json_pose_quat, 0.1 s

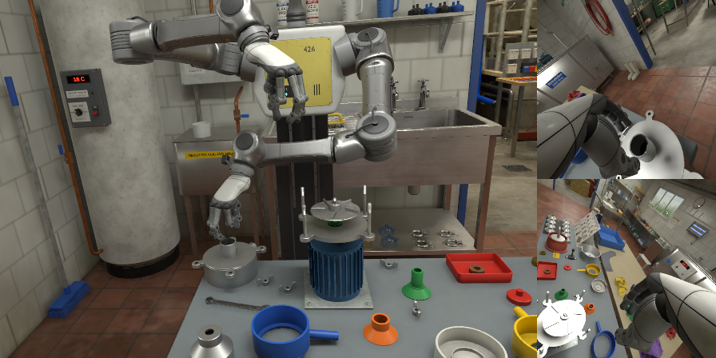R 654 -14 462, 0 0 -100, 71 71 0, 33, tips 15 26 134, 26 75 135, 7 75 135, -11 44 71. L 516 -197 137, 1 0 -100, -89 46 -1, 55, tips 13 -15 134, 25 -86 135, 7 -86 135, -11 -43 71. Base. Camera 1456 42 602, -94 -12 -32, -10 99 -7
{"right": {"position": [0.654, -0.014, 0.462], "rotation": [0.000, 0.382, 0.924, 0.000], "gripper": 0.033, "thumb": [0.015, 0.026, 0.134], "index": [0.026, 0.075, 0.135], "middle": [0.007, 0.075, 0.135], "ring": [-0.011, 0.044, 0.071]}, "left": {"position": [0.516, -0.197, 0.137], "rotation": [0.002, -0.521, 0.854, -0.003], "gripper": 0.055, "thumb": [0.013, -0.015, 0.134], "index": [0.025, -0.086, 0.135], "middle": [0.007, -0.086, 0.135], "ring": [-0.011, -0.043, 0.071]}, "base": [0.000, 0.000, 0.000]}

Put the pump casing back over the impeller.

{"right": {"position": [0.654, -0.013, 0.462], "thumb": [0.014, 0.026, 0.134], "index": [0.025, 0.075, 0.135], "middle": [0.007, 0.075, 0.136], "ring": [-0.011, 0.044, 0.072]}, "left": {"position": [0.512, -0.198, 0.129], "rotation": [0.000, -0.518, 0.855, 0.001], "gripper": 0.049, "thumb": [0.013, -0.017, 0.134], "index": [0.025, -0.085, 0.135], "middle": [0.007, -0.084, 0.135]}}
